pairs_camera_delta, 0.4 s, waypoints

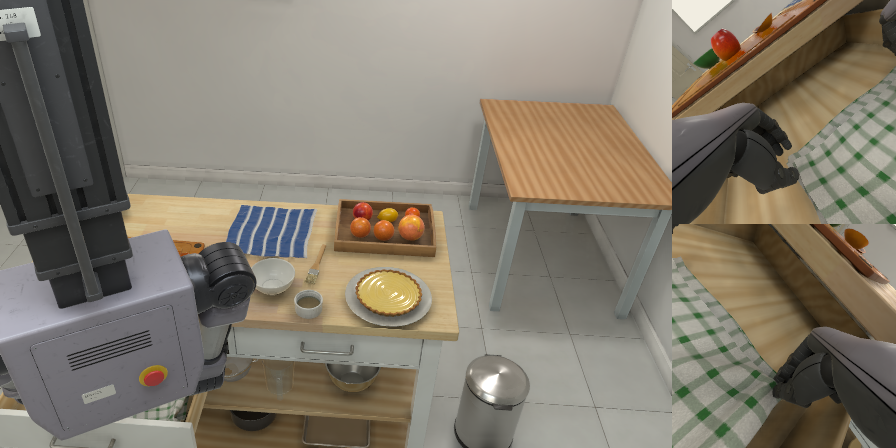R -466 450 1811, -1 88 48, -38 -45 81, 0, tips 14 36 125, 21 49 125, 5 49 125, -12 43 56, -28 40 51. L -749 441 1751, 5 81 59, -9 59 -80, 26, tips 15 -26 125, 22 -68 126, 5 -68 126, -11 -40 66, -27 -38 60. Base. Camera 1452, 2 -81 -58

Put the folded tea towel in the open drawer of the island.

R: position x=-1 y=-3 z=+3 rotation rx=+0.0 ry=+0.0 rz=-0.3 thumb thumb_x=+3 thumb_y=+22 thumb_z=-8 index index_x=-1 index_y=-11 index_z=-4 middle middle_x=+0 middle_y=-9 middle_z=-4 ring ring_x=+0 ring_y=+0 ring_z=+0 little little_x=+0 little_y=-1 little_z=+1 | L: position x=-1 y=+0 z=-1 grip=+1 thumb thumb_x=+0 thumb_y=+0 thumb_z=+0 index index_x=+0 index_y=+0 index_z=+0 middle middle_x=+0 middle_y=+0 middle_z=+0 ring ring_x=+0 ring_y=+0 ring_z=+0 little little_x=+0 little_y=+0 little_z=+0 | base forward=+0 left=-1 turn_left=+0.0
